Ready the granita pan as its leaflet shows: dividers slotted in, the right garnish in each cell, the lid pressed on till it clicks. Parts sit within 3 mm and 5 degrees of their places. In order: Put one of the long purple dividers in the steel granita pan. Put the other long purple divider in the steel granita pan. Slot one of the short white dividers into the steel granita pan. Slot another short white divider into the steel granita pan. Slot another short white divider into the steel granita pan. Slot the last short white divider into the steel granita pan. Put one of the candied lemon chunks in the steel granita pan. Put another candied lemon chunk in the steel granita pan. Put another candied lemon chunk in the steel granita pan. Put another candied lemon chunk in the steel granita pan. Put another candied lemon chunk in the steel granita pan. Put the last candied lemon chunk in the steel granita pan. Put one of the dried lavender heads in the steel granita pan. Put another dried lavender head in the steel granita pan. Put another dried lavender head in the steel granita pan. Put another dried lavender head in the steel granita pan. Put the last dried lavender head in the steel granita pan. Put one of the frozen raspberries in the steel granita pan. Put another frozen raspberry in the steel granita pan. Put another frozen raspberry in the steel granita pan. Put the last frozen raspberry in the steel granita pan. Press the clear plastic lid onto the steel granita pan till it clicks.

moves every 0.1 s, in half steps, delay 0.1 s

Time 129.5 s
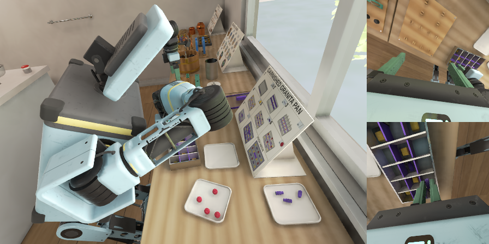C537 R468657417500600500400500490011e508579355 L477609474500600500524500403110e420577522

R500526498e499508506
R500532500
R500536500
R500528500
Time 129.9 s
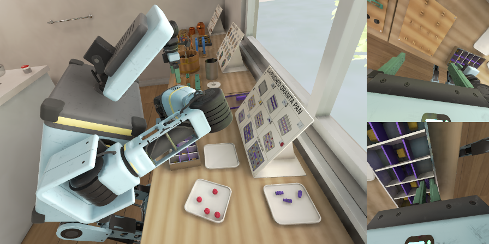C537 R468663417500600499400500490011e508581356 L477609475500600500524500403110e420577522

R498514500
R500506500
hold
hold
